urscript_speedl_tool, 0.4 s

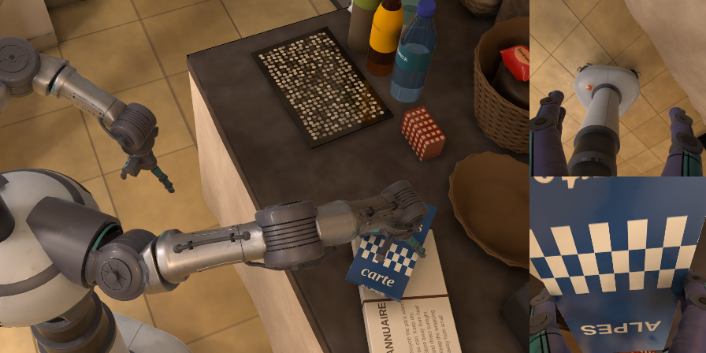R 226 1091 589, 8 98 16, -90 0 43, 83, tips 0 -56 92, 8 54 94, -8 53 94. L -229 1119 741, 0 100 0, 93 0 -38, 83, tips 0 50 96, 8 -49 97, -8 -49 97. Camera 1158, 0 83 56, 100 0 0

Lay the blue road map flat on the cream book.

speedl(in_tool([0.090, -0.070, -0.009, -0.11, -0.02, -0.70]), a=5) # right
rq_move(2) # right
set_thumb([0.000, 0.000, 0.000]) # right
set_index([0.000, 0.000, 0.000]) # right
set_middle([0.000, 0.000, 0.000]) # right
speedl(in_tool([0.000, 0.000, 0.000, 0.00, 0.00, 0.00]), a=5) # left
rq_move(0) # left
set_thumb([0.000, 0.000, 0.000]) # left
set_index([0.000, 0.000, 0.000]) # left
set_middle([0.000, 0.000, 0.000]) # left
